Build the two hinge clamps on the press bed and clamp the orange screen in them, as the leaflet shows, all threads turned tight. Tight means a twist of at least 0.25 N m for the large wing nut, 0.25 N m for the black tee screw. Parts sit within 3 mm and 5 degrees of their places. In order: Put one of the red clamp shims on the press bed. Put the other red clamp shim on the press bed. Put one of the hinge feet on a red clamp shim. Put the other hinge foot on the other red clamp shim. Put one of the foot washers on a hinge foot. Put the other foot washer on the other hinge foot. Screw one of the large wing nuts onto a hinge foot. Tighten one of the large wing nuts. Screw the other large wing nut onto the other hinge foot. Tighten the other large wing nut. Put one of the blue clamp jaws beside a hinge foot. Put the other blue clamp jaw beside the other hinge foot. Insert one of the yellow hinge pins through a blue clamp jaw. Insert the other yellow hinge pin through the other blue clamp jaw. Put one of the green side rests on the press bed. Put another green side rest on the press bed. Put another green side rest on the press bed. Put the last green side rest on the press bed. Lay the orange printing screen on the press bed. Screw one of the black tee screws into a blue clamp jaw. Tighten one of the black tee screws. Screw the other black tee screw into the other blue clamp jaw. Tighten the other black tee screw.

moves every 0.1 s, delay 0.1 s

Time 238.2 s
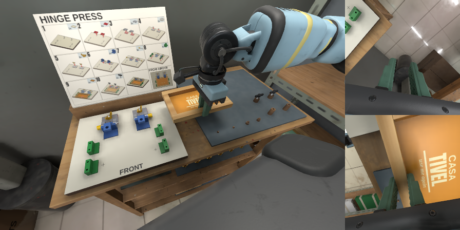C548 R523582323504600501469501595019e600525316 L400548257500600500437500422025e368522193 E474548

R444496464e441483514
R447496462501500500500
R449496460
R451497458500499500500
R452496456e438487494
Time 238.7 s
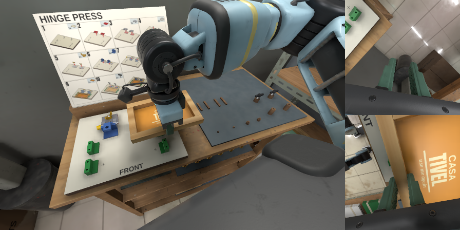C548 R495580303505600502470500595019e568516323 L400547257500600500437500422025e368522194 E474548

R452496456500500500500
R458501462
R465508468
R476517479
R488525490
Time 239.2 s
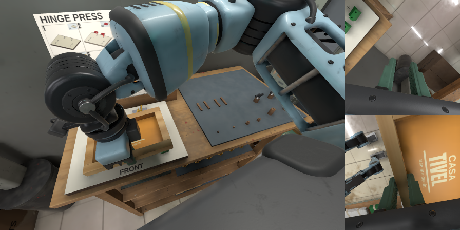C548 R472582283506600501469501595019e538513319 L400548257500600500437500422025e368522194 E474548

R496524497
R500518500
R501509500
R501503500
hold
